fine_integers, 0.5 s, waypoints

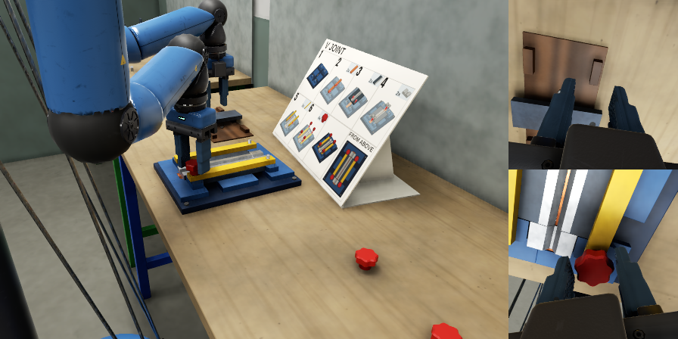R 294 -20 924, 0 0 -100, 34 -94 0, 44. L 491 215 961, 0 0 -100, -99 17 0, 37. Base. Camera -58 -713 1303, 53 72 -45, 81 -59 1
29448,-2028,92434,-30944,-5410,20,4374,49135,21523,96125,20247,-24019,11,3662,0,0,0

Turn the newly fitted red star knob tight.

29505,-1993,92412,-23601,-20723,22,4374,49127,21516,96124,20248,-24021,6,3662,-5,8,1
